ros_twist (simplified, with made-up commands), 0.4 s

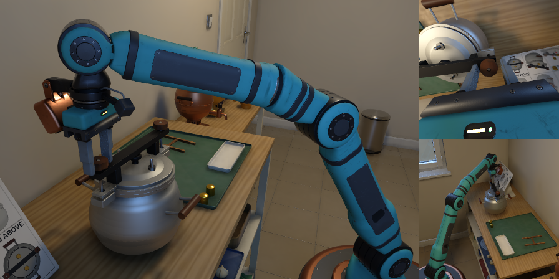R 768 469 268, 0 0 -100, 7 100 0, 47. Camera 414 994 601, 22 -88 -42, -97 -26 4

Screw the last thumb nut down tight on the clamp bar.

twist: {linear: {x: 0.000, y: 0.001, z: -0.001}, angular: {x: -0.01, y: 0.00, z: 2.10}}
gripper: {position: 0.047}
